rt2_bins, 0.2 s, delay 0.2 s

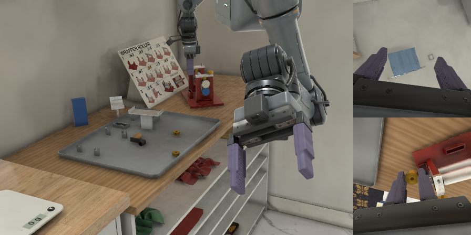R 114 -591 1030, 0 1 -100, -8 -100 -1, 25. L 161 702 1207, 19 82 -54, -77 47 44, 94. Base. Camera 331 1212 1499, -8 -93 -35, -99 10 -4

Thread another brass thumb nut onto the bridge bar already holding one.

0 118 115 126 127 128 140 255 128 128 128 128 128 128 0 128 128 128
